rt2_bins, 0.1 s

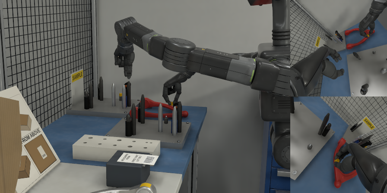R 454 -266 92, 0 0 -100, 100 6 0, 4, tips 16 37 124, 24 56 125, 6 56 126, -10 41 57, -22 41 52. L 600 -50 252, 0 0 -100, -33 94 0, 32, tips 15 -23 124, 24 -70 126, 6 -71 125, -10 -40 66, -21 -39 59. Base. Camera 157 1599 562, 21 -95 -23, -98 -22 0

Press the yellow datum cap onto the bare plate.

0 129 151 131 128 128 133 255 128 128 128 128 128 128 128 128 128 128 128 128 128 128 128 128 128 128 128 128 128 171 128 128 128 128 128 128 128 128 128 128 128 128 128 128 128 128 128 128
